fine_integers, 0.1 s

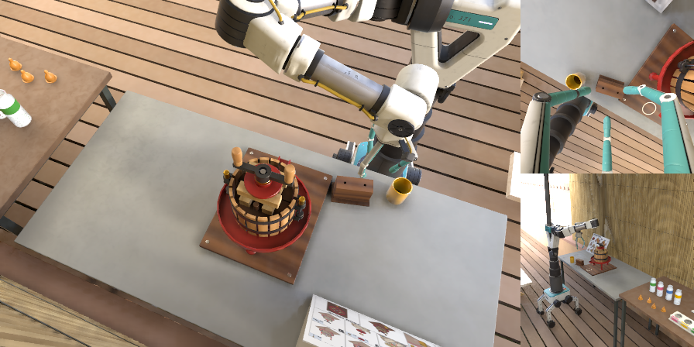R 328 -95 236, 0 -1 -100, -2 -100 1, 73, tips 0 -43 199, 37 21 199, -37 21 200. Base. Camera 886 -205 1091, -45 -17 -88, -32 95 -2
32775,-9471,23572,31335,-352,-9,7291,0,-4295,19939,3711,2132,19926,-3717,2125,19950,0,0,0

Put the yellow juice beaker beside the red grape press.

30120,-3967,18282,31402,-266,49,7320,0,-4314,19941,3695,2134,19903,-3676,2122,19926,3,6,4
